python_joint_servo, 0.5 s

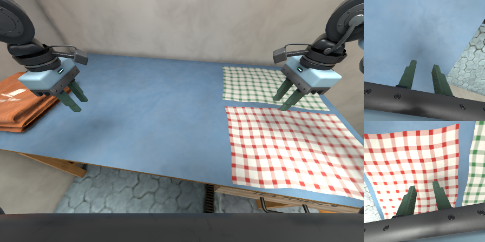R joints 133 58 -84 104 -81 102 -42, 502 -315 946, 0 1 -100, 100 0 0, 34. L joints 139 59 -92 105 100 -99 -42, 498 320 946, 0 1 -100, -100 -1 0, 33. Torso joints 315. Base. Head 0 52. Camera 218 -1 1209, 62 0 -78, 0 -100 0
right.servo_j([2.317, 1.007, -1.469, 1.819, -1.413, 1.781, -0.741])
right.gripper.move(0.034)
left.servo_j([2.424, 1.026, -1.608, 1.839, 1.752, -1.730, -0.736])
left.gripper.move(0.033)
torso.move(0.315)
base.move(0.000, 0.000, 0.000)
head.move(-0.002, 0.902)

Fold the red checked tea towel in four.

base.move(-0.003, -0.011, -0.005)
head.move(-0.003, 0.900)
